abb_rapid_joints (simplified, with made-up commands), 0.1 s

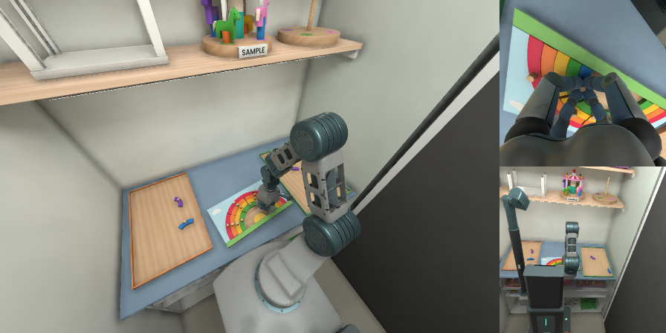R joints 80 -84 23 136 0 21 -79, 362 -141 38, 0 0 -100, 12 99 0, 7, tips 0 -13 156, 13 0 157, 0 13 157, -13 0 157. Torso joints 575. Base. Camera 12 128 788, 62 -30 -73, -44 -90 0
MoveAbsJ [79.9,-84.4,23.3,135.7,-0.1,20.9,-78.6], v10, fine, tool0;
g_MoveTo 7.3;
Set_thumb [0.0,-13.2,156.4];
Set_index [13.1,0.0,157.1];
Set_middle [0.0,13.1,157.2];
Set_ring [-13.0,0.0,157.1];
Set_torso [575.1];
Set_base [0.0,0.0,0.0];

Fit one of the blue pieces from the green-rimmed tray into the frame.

MoveAbsJ [79.8,-84.4,23.4,135.6,0.0,20.8,-78.5], v10, fine, tool0;
g_MoveTo 6.0;
Set_thumb [0.0,-13.8,156.4];
Set_index [13.7,0.0,157.1];
Set_middle [0.0,14.1,156.7];
Set_ring [-14.5,0.0,157.2];
